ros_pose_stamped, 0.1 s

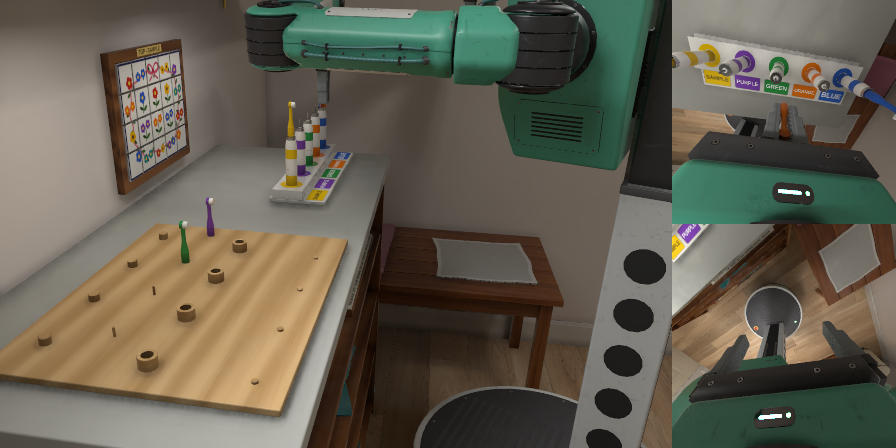R 302 -159 336, 0 0 -100, 0 -100 0, 110. L 595 8 185, -1 0 -100, 36 -93 -1, 12. Base. Camera -154 1152 426, 49 -79 -38, -85 -53 2
right_pose: {position: {x: 0.3023, y: -0.1587, z: 0.3362}, orientation: {x: 1.000, y: 0.000, z: -0.001, w: 0.001}}
right_gripper: {position: 0.1100}
left_pose: {position: {x: 0.5946, y: 0.0081, z: 0.1850}, orientation: {x: -0.984, y: -0.181, z: 0.004, w: 0.002}}
left_gripper: {position: 0.0119}
base: {forward: 0.0000, left: 0.0000, turn_left: 0.000}

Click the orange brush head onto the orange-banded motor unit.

right_pose: {position: {x: 0.3022, y: -0.1590, z: 0.3361}, orientation: {x: 1.000, y: 0.000, z: -0.001, w: 0.000}}
left_pose: {position: {x: 0.6273, y: -0.0210, z: 0.1957}, orientation: {x: -0.984, y: -0.180, z: 0.000, w: -0.001}}
left_gripper: {position: 0.0000}
base: {forward: -0.0001, left: 0.0001, turn_left: 0.000}
